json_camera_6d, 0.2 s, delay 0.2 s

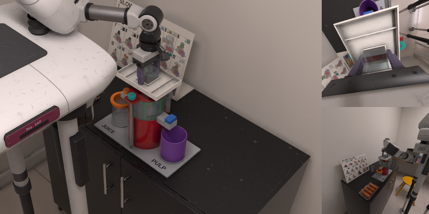R -42 -104 1592, -5 75 66, -67 47 -58, 63. Base. Camera 1267, 5 -75 -66
{"arm": {"position": [-0.042, -0.104, 1.592], "rotation": [0.741, 0.472, -0.477, -0.669, 0.466, -0.579], "gripper": 0.063}, "base": [0.000, 0.000, 0.000]}

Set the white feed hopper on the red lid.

{"arm": {"position": [-0.042, -0.104, 1.592], "rotation": [0.742, 0.472, -0.477, -0.669, 0.466, -0.579], "gripper": 0.074}, "base": [0.000, 0.000, 0.000]}
